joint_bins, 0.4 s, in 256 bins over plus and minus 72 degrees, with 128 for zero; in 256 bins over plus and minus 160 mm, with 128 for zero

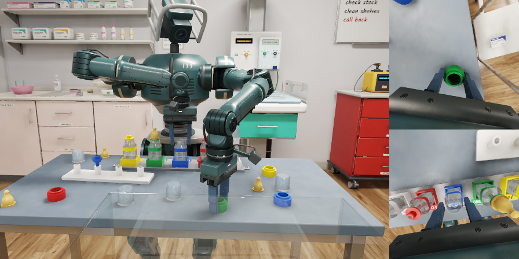R joints 100 6 -98 108 -83 80 -84, 324 54 98, 0 1 -100, 8 -100 -1, 47. L joints 90 18 -110 49 -77 76 -89, 612 179 15, -1 0 -100, 87 -48 -1, 44. Torso joints 348. Base. Camera 1267 150 354, -97 -5 -22, -5 100 1

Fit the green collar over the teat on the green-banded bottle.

130 129 131 128 131 130 127 116 128 128 128 128 128 128 128 79 128 128 128 128
